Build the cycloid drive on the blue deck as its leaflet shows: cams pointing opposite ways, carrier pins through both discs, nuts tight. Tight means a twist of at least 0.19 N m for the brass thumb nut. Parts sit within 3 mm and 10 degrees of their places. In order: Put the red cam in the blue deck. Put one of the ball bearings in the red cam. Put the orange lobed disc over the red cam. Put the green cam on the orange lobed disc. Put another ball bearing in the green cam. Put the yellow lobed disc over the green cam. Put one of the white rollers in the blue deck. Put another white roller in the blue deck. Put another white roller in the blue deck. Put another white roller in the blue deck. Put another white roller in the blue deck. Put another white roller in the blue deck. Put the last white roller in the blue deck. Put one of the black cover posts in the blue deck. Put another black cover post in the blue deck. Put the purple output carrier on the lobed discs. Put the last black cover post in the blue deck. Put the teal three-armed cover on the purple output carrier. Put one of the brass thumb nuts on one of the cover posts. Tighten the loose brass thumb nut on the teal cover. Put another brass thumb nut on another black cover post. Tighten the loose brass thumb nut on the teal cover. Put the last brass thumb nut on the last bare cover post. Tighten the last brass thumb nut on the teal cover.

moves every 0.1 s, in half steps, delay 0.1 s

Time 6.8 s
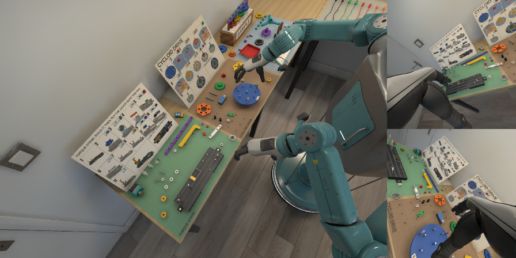C561 R542681412500600500401500513096t515488623i521606624m504606625e607662463 L531661312500600500599500487096t515512623i521394624m504394625e575638243

hold
R500498500 L500498500
Re494506501 Le496504501
R500498500e488512500 L500498500e492510503
Re484518500 Le488516504
Re480520501 Le485518506
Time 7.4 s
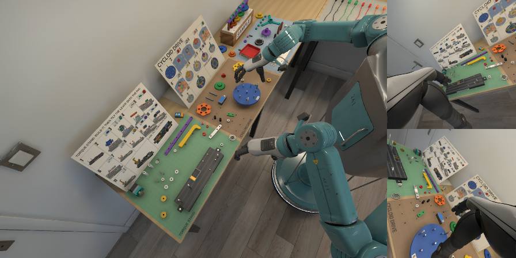C561 R542681412500600500401500513096t515488623i521606624m504606625e605664463 L531661312500600500599500487096t515512623i521394624m504394625e574640243

Re476524499 Le483522507
Re476524499 Le483522507
Re478522499 Le483520507
R500500500e480518499 L500500500e485516506
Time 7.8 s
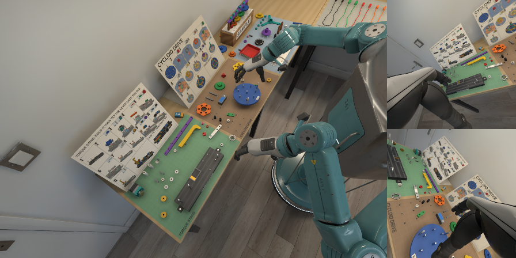C561 R542681412500600500401500513096t515488623i521606624m504606625e600669463 L531661312500600500599500487096t515512623i521394624m504394625e570645245

Re484514498 Le489514506
R500502500 L500502500
hold
hold
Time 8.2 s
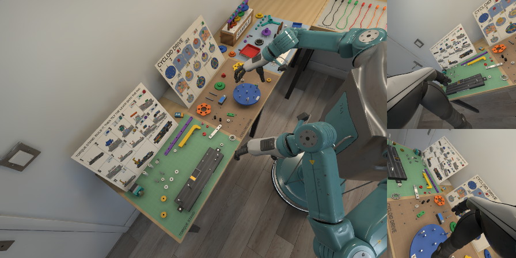C561 R542681412500600500401500513096t515488623i521606624m504606625e598671463 L531661312500600500599500487096t515512623i521394624m504394625e569647245

L500502500
hold
hold
R500500500
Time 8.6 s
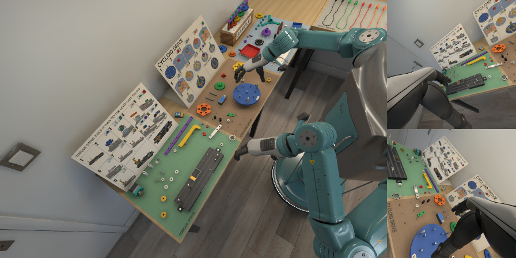C561 R542681412500600500401500513096t515488623i521606624m504606625e599671463 L531661312500600500599500487096t515512623i521394624m504394625e569647245

R500506500e493516495 L500508500e493518505
R498524500e488542490 L498524500e484546512
R496542501500500498500e484564486 L496542501500500498500e476572518
R496548501e484570486 L496548501e477578520
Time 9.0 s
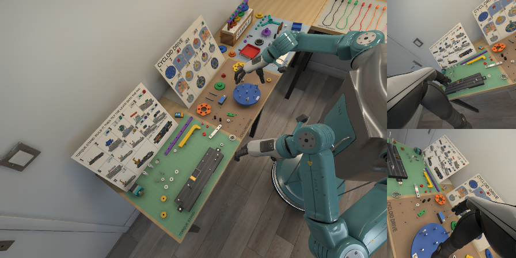C561 R541686413501600500401501513096t515488623i521606624m504606625e597679461 L531666312500600500599500487096t515512623i521394624m504394625e566655247

R500546500e484568488 L500546500e478574517
R502534500e482558488 L502534500e478558515
R502516500500500502500e487534492 L502516500e487530508
R502502498 L502502500500500502500
